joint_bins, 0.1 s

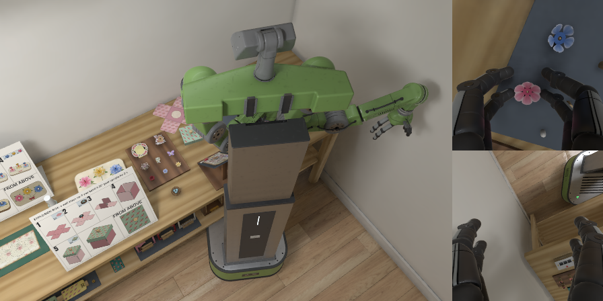R joints 90 -17 94 41 106 164 -74, 79 -610 252, 0 0 -100, 0 100 0, 126, tips 18 -74 147, 18 74 147, -18 74 147, -18 -74 147. L joints -52 9 5 92 130 134 60, 329 -124 33, 0 0 -100, 53 85 0, 37, tips 18 26 146, 18 -27 146, -18 -27 147, -18 27 147. Torso joints 770. Base. Camera -792 218 1602, 54 -7 -84, -12 -99 0

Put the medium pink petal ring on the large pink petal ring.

128 128 128 128 128 128 128 255 128 128 128 128 128 128 128 128 128 128 128 128 128 128 129 129 126 131 126 75 128 128 128 128 128 128 128 128 128 128 128 128 128 128 128 128
